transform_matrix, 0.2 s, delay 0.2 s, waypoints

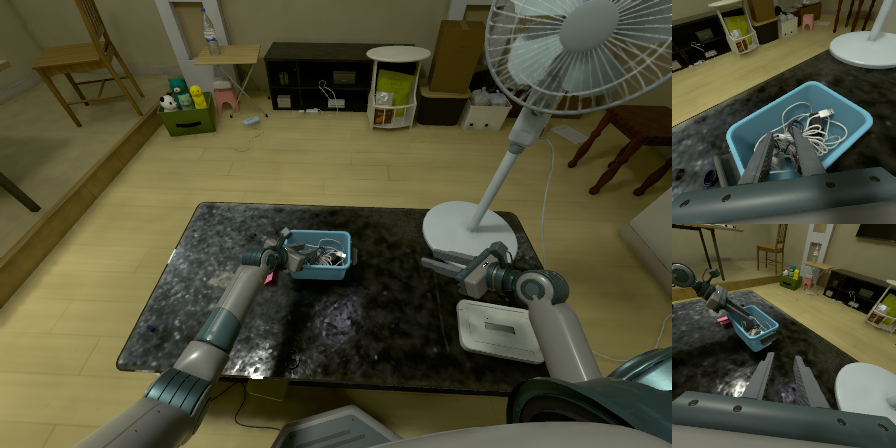R 485 -376 275, 76 36 -55, 43 -90 0, 36. L 710 -61 116, 52 -53 -67, -72 -69 0, 36. Base. Head -14 49. Camera 129 -20 908, 64 -16 -75, -24 -97 0
right matrix: 0.496 0.428 0.756 0.485 0.233 -0.904 0.359 -0.376 0.836 -0.002 -0.548 0.275; gripper: 0.036
left matrix: 0.462 -0.720 0.518 0.710 -0.483 -0.694 -0.535 -0.061 0.744 -0.003 -0.668 0.116; gripper: 0.036
base: 0.000 0.000 0.000
head: -0.242 0.850

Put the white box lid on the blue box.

right matrix: 0.496 0.428 0.755 0.485 0.233 -0.904 0.359 -0.376 0.836 -0.002 -0.548 0.276
left matrix: 0.459 -0.722 0.518 0.707 -0.483 -0.692 -0.536 -0.058 0.745 -0.004 -0.667 0.135
base: 0.000 0.000 0.001
